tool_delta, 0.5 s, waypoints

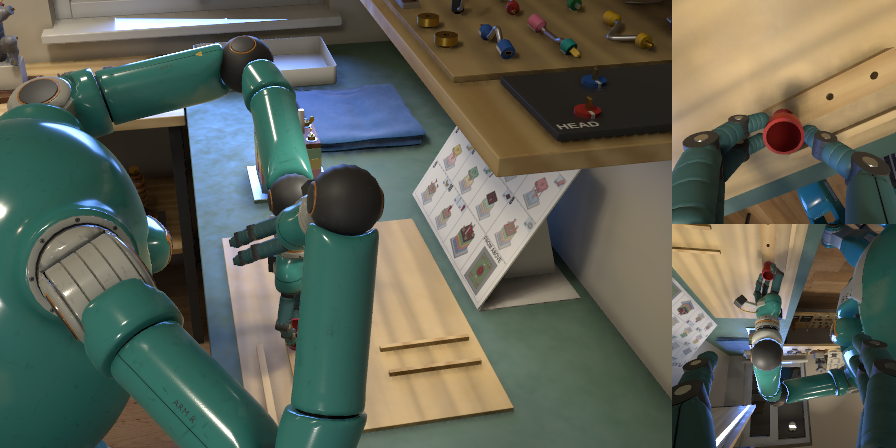R -50 545 864, -25 64 73, -95 1 -32, 126, tips 0 -75 146, 12 74 147, -12 74 147. L -65 818 1035, -1 100 0, -33 0 -94, 31, tips 0 25 146, 12 -22 147, -12 -23 147. Base. Camera 877, 0 52 86, 100 0 0

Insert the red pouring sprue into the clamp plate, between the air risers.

Rt500500500i500500500m500500500 L499497490500500500483t500487496i500507498m500511498 B500500500
